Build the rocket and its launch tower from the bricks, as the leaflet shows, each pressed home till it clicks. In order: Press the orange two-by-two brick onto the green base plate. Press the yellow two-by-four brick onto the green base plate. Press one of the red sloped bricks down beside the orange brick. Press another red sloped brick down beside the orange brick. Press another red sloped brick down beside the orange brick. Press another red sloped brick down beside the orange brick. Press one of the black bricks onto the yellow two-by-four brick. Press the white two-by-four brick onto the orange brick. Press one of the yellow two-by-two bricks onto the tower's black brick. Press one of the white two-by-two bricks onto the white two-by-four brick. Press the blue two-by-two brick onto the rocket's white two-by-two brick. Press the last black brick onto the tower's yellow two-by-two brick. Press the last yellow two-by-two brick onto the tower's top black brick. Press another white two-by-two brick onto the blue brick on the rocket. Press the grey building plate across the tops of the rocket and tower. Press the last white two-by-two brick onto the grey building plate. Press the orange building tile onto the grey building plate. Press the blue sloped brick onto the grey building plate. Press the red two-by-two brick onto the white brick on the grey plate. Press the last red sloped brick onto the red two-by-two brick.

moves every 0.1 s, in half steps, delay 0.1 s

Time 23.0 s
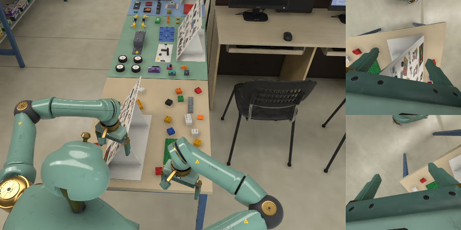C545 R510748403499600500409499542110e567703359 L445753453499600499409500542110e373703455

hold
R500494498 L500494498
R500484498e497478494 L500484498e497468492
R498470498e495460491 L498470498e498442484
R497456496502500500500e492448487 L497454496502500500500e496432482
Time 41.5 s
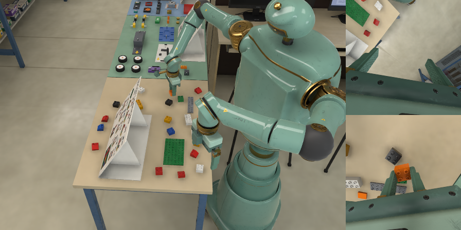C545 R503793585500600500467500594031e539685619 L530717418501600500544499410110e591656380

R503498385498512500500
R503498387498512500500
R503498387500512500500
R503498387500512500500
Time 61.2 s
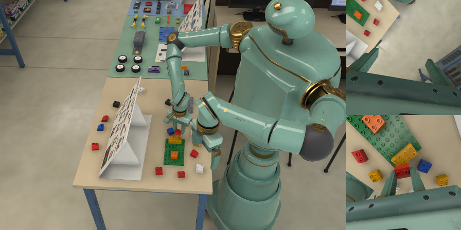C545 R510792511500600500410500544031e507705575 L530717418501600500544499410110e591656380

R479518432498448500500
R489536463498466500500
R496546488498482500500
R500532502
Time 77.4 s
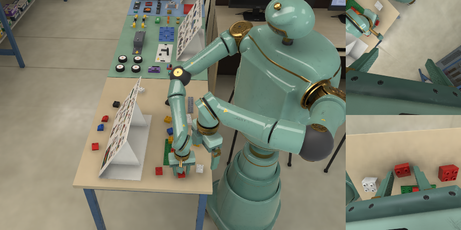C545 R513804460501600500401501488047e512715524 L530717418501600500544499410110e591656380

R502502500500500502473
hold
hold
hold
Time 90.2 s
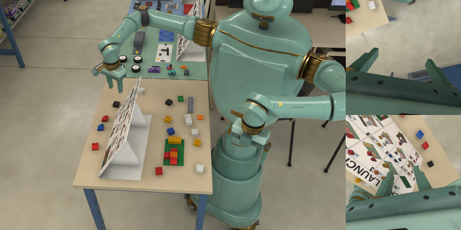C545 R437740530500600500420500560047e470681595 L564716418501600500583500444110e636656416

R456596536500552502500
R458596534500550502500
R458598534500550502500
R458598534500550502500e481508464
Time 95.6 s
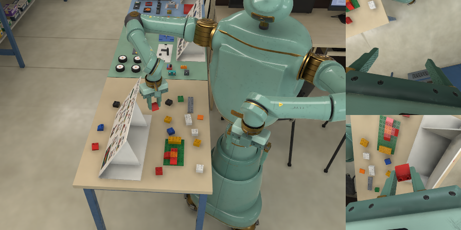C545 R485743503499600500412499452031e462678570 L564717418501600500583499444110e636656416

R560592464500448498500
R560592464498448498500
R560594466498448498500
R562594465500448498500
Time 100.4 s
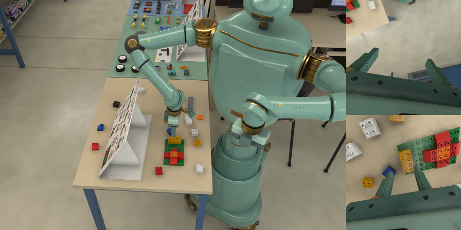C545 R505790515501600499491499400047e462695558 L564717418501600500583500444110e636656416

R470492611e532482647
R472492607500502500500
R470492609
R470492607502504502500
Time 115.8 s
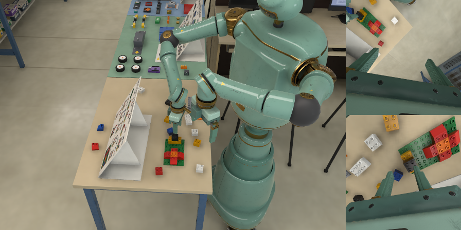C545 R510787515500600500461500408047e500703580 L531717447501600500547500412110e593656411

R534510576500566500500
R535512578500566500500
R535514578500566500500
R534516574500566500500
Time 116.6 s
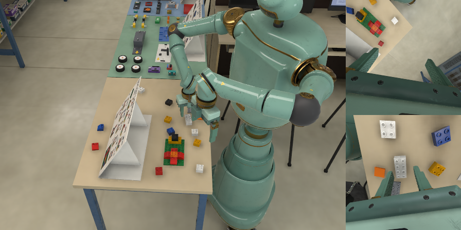C545 R523793545500600500403500478047e508710610 L531717447501600500547500412110e593656411

R503524504500520500500
hold
hold
hold
hold
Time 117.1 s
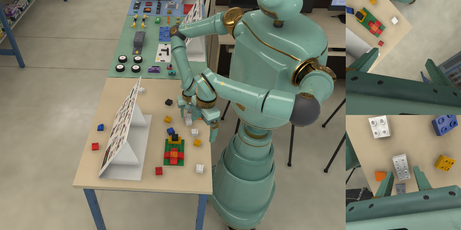C545 R523798546500600500401500490047e511714612 L531717447501600500547500412110e593656411

R504510501
R506520501
R504526501500500502500
R502526502
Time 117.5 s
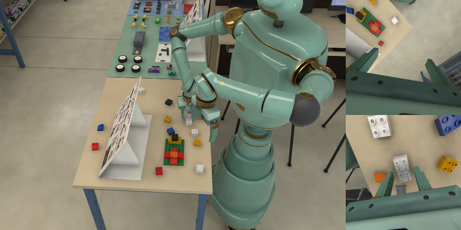C545 R524800546500600500401500490047e511715611 L531717447501600500547499412110e593656411

R502520502
R502514500
hold
R500502500
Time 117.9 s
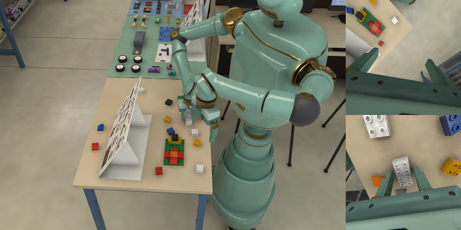C545 R524804546500600500401500490047e512717610 L531717447501600500547499412110e593656411

hold
R500500502498500500472
hold
R500500500500500500500
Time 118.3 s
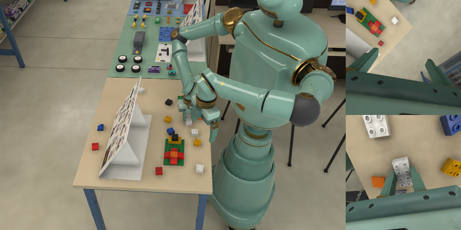C545 R524805547500600500401500490031e512717610 L531717447501600500547500412110e593656411

hold
hold
hold
R500488500
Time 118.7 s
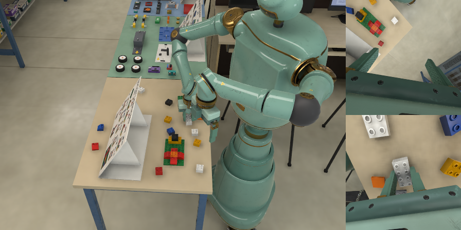C545 R524805547500600500401500490031e512717610 L531717447501600500547500412110e593656411

R500466498500502500500
R495448478500504500500
R485444450500504500500
R476450425500506500500
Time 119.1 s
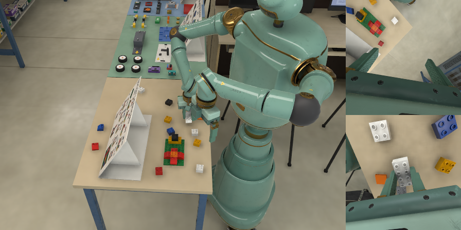C545 R523797544500600500400499491031e511715610 L531716447501600500547499412110e593656411

R470458409502506500500
R469466401500506500500
R470474399500506500500
R468482397498506502500
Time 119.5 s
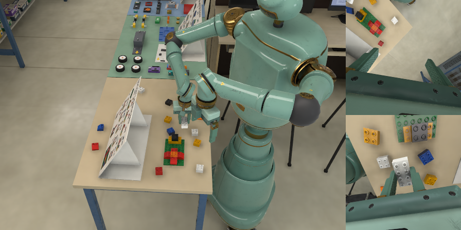C545 R517789524500600500400500496031e505714595 L531717447501600500547499412110e593656411

R468492397498506502500
R468498397498506500500
R468500397498506500500
R469504401498506502500
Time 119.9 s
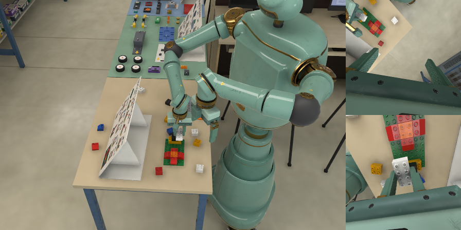C545 R510787502501600500400501500031e504715575 L531717447501600500547499412110e593656411

R472512411498506502500
R479526432498506502500
R487542465
R495538491498502502500
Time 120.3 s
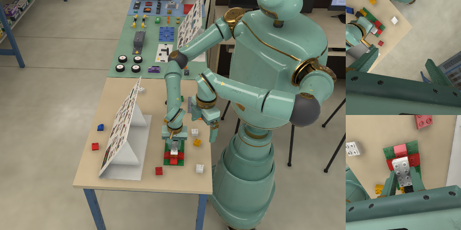C545 R506791485500600500400500505031e509716556 L531717446501600500547499412110e593656411

R500520502
R501506504
hold
hold
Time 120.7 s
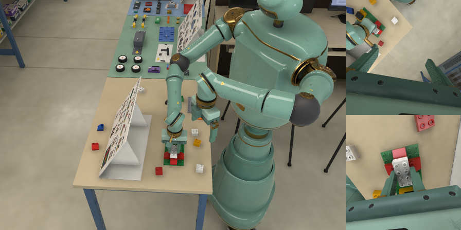C545 R505795485500600500400500505031e512718554 L531717447501600500547499412110e593656411

R500506502
R502512502500500498500
R502512502
hold
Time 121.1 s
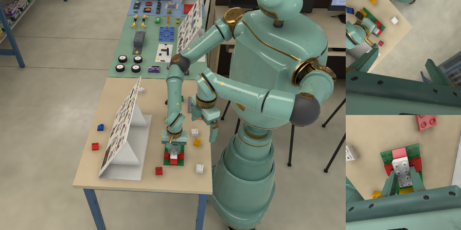C545 R505797485501600500400501506031e512719554 L531717447501600500547500412110e593656411

R500504502
R500506502
R500518500
R500530500
R500530502
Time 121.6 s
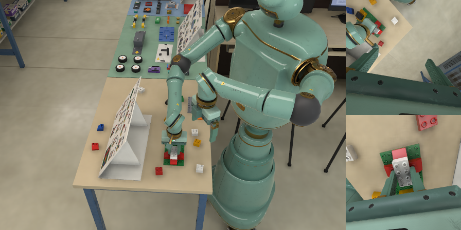C545 R505798485501600500400501506031e513720554 L532716447500600500547499412110e593656411

R500524502
R500514502
R500506502
R500504502
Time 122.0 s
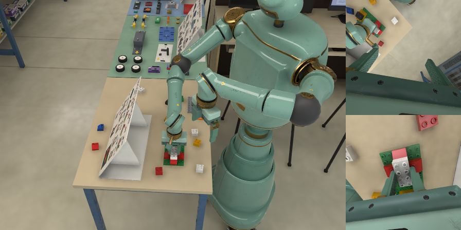C545 R505798485501600499400501506031e513720553 L531717447501600500547500412110e593656411

hold
hold
hold
R500504502500500500516
hold
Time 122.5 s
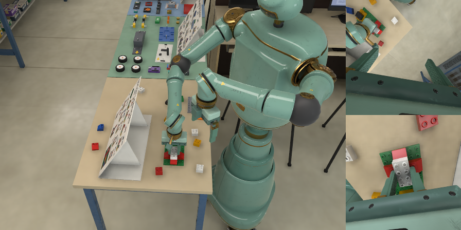C545 R505798485501600500400501506035e513720554 L531716447500600500547500412110e593656411

R500500500
hold
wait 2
R502494500
R502470500500502500500
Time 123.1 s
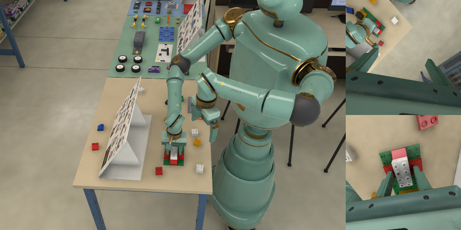C545 R505799485501600500400501506047e513720554 L531717447501600500547500412110e593656411

R507446505500506500500
R534452528500514500500
R567476549500522500500
R585496565500524500500
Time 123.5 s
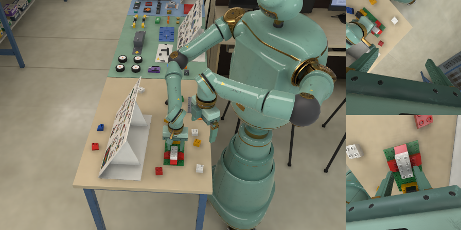C545 R508790487500600499401500510047e509716558 L531717446501600500547500412110e593656411

R592506568502524500500e493510551
R587514565502524500500e495502535
R578520556502522500500e495500525
R554532539502518500500e502506512
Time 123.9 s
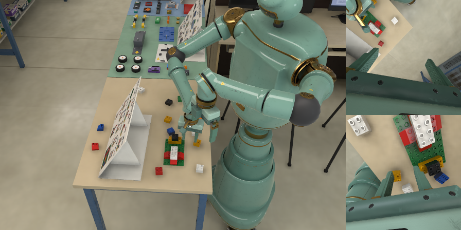C545 R526791501499600499404499528047e507718569 L531716447501600500547500412110e593656411

R529540522502512498500e508516503
R513528508500508498500
R504510503
R502500502500500500500
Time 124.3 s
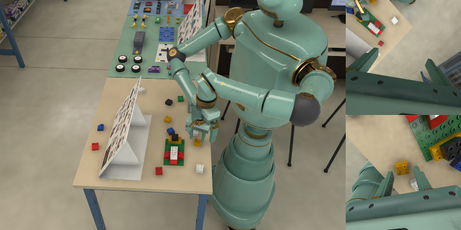C545 R533797506500600500407500537047e508720570 L531717447501600500547500412110e593656411

hold
R502500500
R504510501
R506522501500502498500
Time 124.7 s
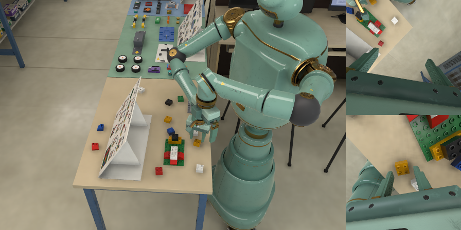C545 R534798506500600500407500537047e508720570 L531717447501600500547500412110e593656411

R504526501
R500526502
R500522502
R500514500
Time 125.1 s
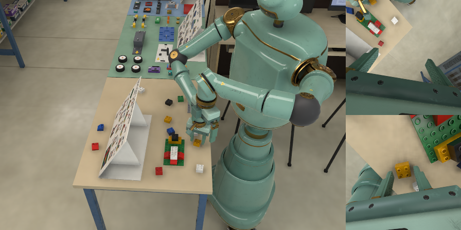C545 R534803507501600500408501538047e510723570 L531717447501600500547499412110e593656411

R500506500
R500502500
hold
R500500500500500500473
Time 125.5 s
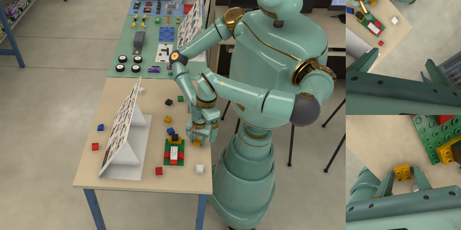C545 R534805507501600500408501538047e511724570 L531717447501600500547500412110e593656411

hold
hold
hold
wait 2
R500496500
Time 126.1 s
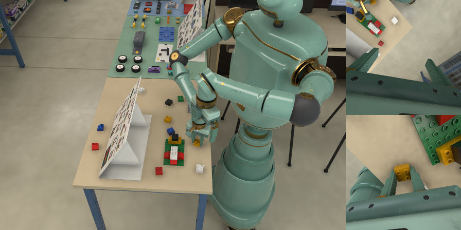C545 R534805506501600500408501538031e511724570 L531717447501600500547500412110e593656411

R496480501500496500500
R488462502500492500500
R466452505500486500500
R444448507500482500500
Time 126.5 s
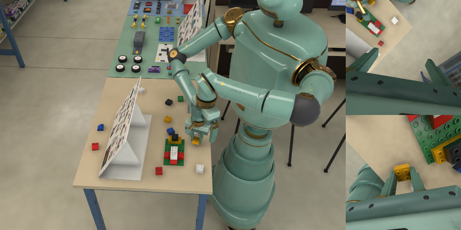C545 R532800507501600500406501534031e509722571 L531717447501600500547500412110e593656411

R427448510502478500500
R418452509502476500500
R420464509500476500500
R428478508500478502500
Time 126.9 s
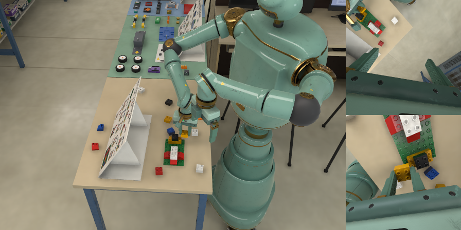C545 R516789508500600500402500518031e503711575 L531717447501600500547500412110e593656411

R448500505500482502500
R472518504500488500500
R490518501500492500500
hold
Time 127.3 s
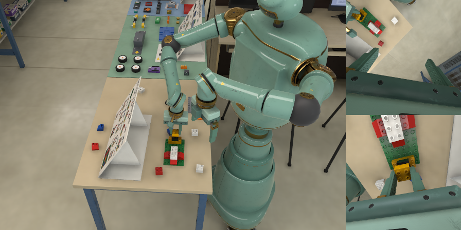C545 R507790509500600500400500506031e502708577 L531717447501600500547500412110e593656411

hold
hold
hold
R500506502
R498512502
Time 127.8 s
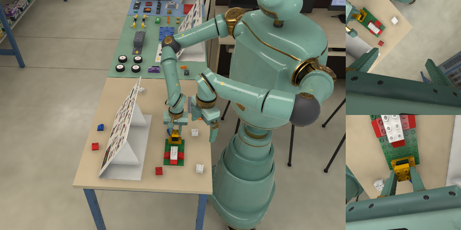C545 R507791509500600500400500506031e502709576 L531717447501600500547500412110e593656411

R500512500
R500506500
R500504500
R500504500
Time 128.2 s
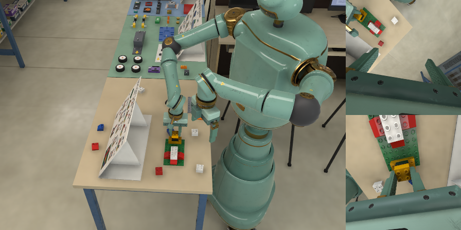C545 R507793509500600500400500506031e502710576 L531717447501600500547500412110e593656411

R500512500
R500520502
R500518502
R500514502500500500500
